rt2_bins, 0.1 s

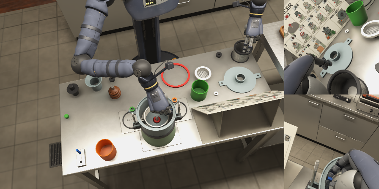R 615 -122 218, 10 34 -93, 99 -14 5, 0, tips 16 38 125, 17 57 125, 6 45 63, -10 43 56, -22 42 51. L 354 398 119, 0 0 -100, -88 47 0, 96, tips 15 12 123, 24 -105 124, 6 -106 126, -10 -40 66, -22 -39 59. Base. Camera 1023 -286 1178, -47 7 -88, 32 94 -9

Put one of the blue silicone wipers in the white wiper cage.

0 128 128 128 128 128 128 245 128 128 128 128 128 128 128 128 128 128 128 128 128 128 128 128 128 128 128 128 128 0 128 128 128 128 128 128 128 128 128 128 128 128 128 128 128 128 128 128
